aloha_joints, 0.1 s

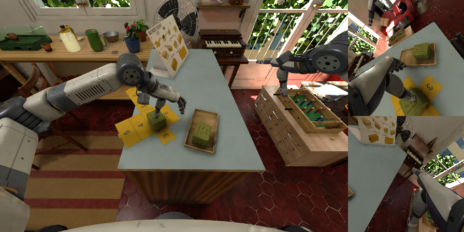R joints 93 76 -79 113 -113 66 -139, 567 -362 1042, 17 0 -99, 99 0 17, 96, tips -19 -24 108, 27 145 95, 4 153 102, -17 145 97, -39 125 83. L joints 77 36 -70 111 85 -68 -2, 480 18 960, 1 1 -100, -27 96 0, 88, tips 15 5 125, 21 -98 126, 4 -98 126, -13 -99 121, -27 -98 106. Torso joints 634. Base. Head 0 49. Camera 128 0 1343, 66 0 -75, 0 -100 0
[1.338, 0.628, -1.222, 1.934, 1.479, -1.190, -0.039, 0.92, 0.015, 0.005, 0.125, 0.021, -0.098, 0.126, 0.004, -0.098, 0.126, -0.013, -0.099, 0.121, -0.027, -0.098, 0.106, 1.622, 1.326, -1.375, 1.966, -1.975, 1.143, -2.433, 1.00, -0.019, -0.024, 0.108, 0.027, 0.145, 0.095, 0.004, 0.153, 0.102, -0.017, 0.145, 0.097, -0.039, 0.125, 0.083, 0.634, 0.000, 0.000, 0.000, 0.001, 0.849]

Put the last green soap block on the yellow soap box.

[1.339, 0.539, -1.225, 1.887, 1.540, -1.209, -0.159, 0.93, 0.015, 0.006, 0.125, 0.021, -0.099, 0.126, 0.004, -0.099, 0.125, -0.013, -0.099, 0.121, -0.028, -0.099, 0.105, 1.622, 1.327, -1.375, 1.965, -1.974, 1.142, -2.433, 1.00, -0.019, -0.024, 0.108, 0.027, 0.146, 0.094, 0.004, 0.153, 0.102, -0.017, 0.145, 0.097, -0.039, 0.125, 0.083, 0.634, 0.000, 0.000, 0.000, 0.001, 0.849]
